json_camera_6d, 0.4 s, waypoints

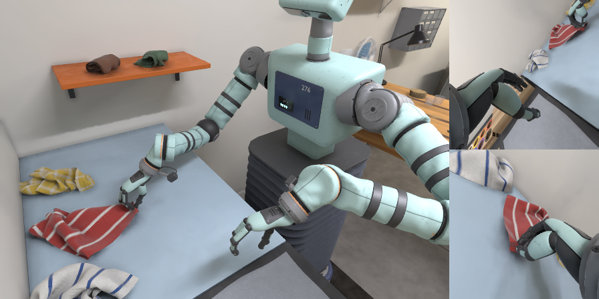R -270 167 805, -10 86 49, -88 15 -45, 0, tips 14 35 102, 18 48 104, 4 49 104. L 52 205 573, -27 85 44, 90 6 42, 52, tips 12 -7 105, 18 -71 106, 4 -72 105. Base. Camera 1414, 3 -84 -53
{"right": {"position": [-0.270, 0.167, 0.805], "rotation": [0.463, 0.480, -0.745, -0.880, 0.150, -0.451], "gripper": 0.000, "thumb": [0.014, 0.035, 0.102], "index": [0.018, 0.048, 0.104], "middle": [0.004, 0.049, 0.104]}, "left": {"position": [0.052, 0.205, 0.573], "rotation": [-0.334, -0.516, 0.789, 0.903, 0.064, 0.425], "gripper": 0.052, "thumb": [0.012, -0.007, 0.105], "index": [0.018, -0.071, 0.106], "middle": [0.004, -0.072, 0.105]}, "base": [0.000, 0.000, 0.000]}

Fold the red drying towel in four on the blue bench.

{"right": {"position": [-0.237, 0.146, 0.840], "rotation": [0.582, 0.445, -0.681, -0.804, 0.189, -0.564], "gripper": 0.000, "thumb": [0.014, 0.038, 0.101], "index": [0.018, 0.045, 0.103], "middle": [0.004, 0.048, 0.104]}, "left": {"position": [0.051, 0.205, 0.573], "rotation": [-0.335, -0.515, 0.789, 0.903, 0.064, 0.425], "gripper": 0.052, "thumb": [0.012, -0.007, 0.105], "index": [0.018, -0.071, 0.106], "middle": [0.004, -0.072, 0.105]}, "base": [0.000, 0.000, 0.000]}
